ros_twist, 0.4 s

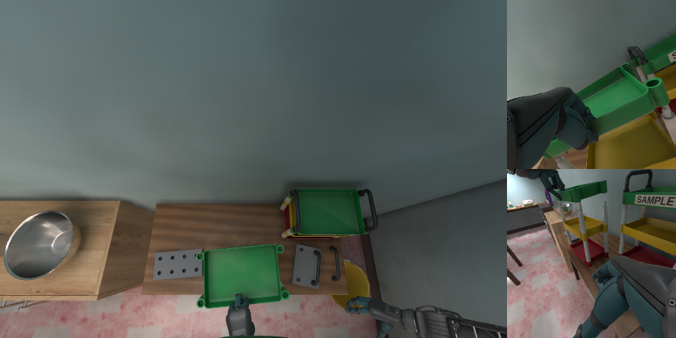R -22 -381 214, -50 36 -78, 69 71 -11, 96, tips 15 -12 123, 21 106 124, 4 106 125, -13 107 122. L 68 29 348, 35 5 -94, -91 -23 -35, 0, tips 14 -39 123, 24 -49 125, 6 -52 124, -10 -43 55. Base. Head 0 69. Camera 216 0 1079, 36 0 -93, 0 -100 0

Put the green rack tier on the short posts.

right_twist: {linear: {x: 0.000, y: 0.000, z: 0.000}, angular: {x: 0.00, y: 0.00, z: 0.00}}
right_gripper: {position: 0.096}
right_thumb: {thumb_x: 0.000, thumb_y: 0.000, thumb_z: 0.000}
right_index: {index_x: 0.000, index_y: 0.000, index_z: 0.000}
right_middle: {middle_x: 0.000, middle_y: 0.000, middle_z: 0.000}
right_ring: {ring_x: 0.000, ring_y: 0.000, ring_z: 0.000}
left_twist: {linear: {x: 0.001, y: 0.000, z: -0.010}, angular: {x: 0.02, y: 0.05, z: -0.04}}
left_gripper: {position: 0.000}
left_thumb: {thumb_x: 0.000, thumb_y: 0.000, thumb_z: 0.000}
left_index: {index_x: 0.000, index_y: 0.000, index_z: 0.000}
left_middle: {middle_x: 0.000, middle_y: 0.000, middle_z: 0.000}
left_ring: {ring_x: 0.000, ring_y: 0.000, ring_z: 0.000}
cmd_vel: {linear: {x: 0.000, y: 0.000}, angular: {z: 0.000}}
head: {pan: 0.00, tilt: 0.00}
